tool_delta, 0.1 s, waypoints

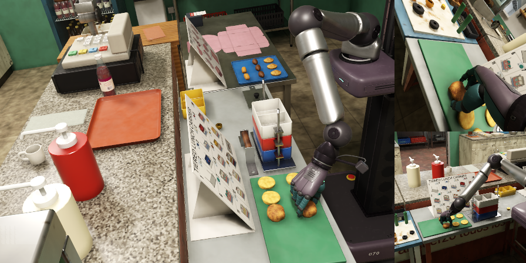R 222 842 768, -6 100 7, -78 0 -63, 36, tips 15 12 125, 15 83 126, 6 43 74, -10 41 66, -21 39 60. Base. Camera 872, -7 56 82, 99 13 0

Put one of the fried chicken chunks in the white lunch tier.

R500499500500499499496t501504499i501495500m500500499r500500499l500500499 B500500500
